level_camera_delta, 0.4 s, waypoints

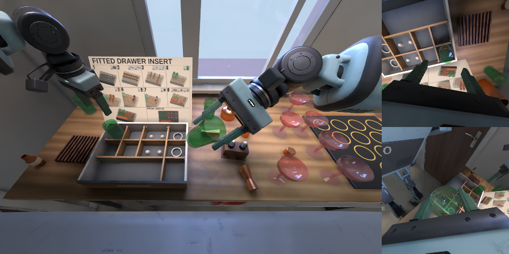R 39 238 170, -79 50 -37, -60 -49 63, 61. L -311 291 314, -5 100 0, -89 -4 45, 82. Base. Head 0 52. Camera 493, 0 79 62, 100 0 0

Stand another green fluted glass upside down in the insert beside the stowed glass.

R480459513532477527490 L500500500505398500500 B500500500
